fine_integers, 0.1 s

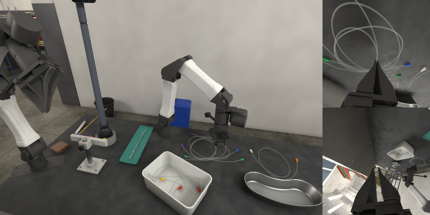R 281 -144 373, 65 39 -65, -76 38 -52, 11. L 276 481 42, 10 0 -100, 34 94 3, 2. Camera 777 -7 602, -81 33 -49, 38 92 0
28072,-14368,37322,-13930,18142,-1161,1131,27600,48056,4191,5200,29994,253,158

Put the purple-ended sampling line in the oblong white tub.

28082,-14359,37299,-13933,18166,-1160,1132,28590,48152,8333,5448,29781,517,0
